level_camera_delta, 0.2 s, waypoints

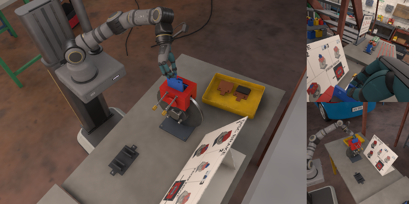R 0 642 647, 38 87 -33, -55 -8 -83, 0, tips 13 32 104, 17 45 105, 4 45 105. Base. Camera 993, -9 77 63, 99 12 0

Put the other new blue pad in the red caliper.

R503514496503500503499t501511496i500493497m500496498 B500500500
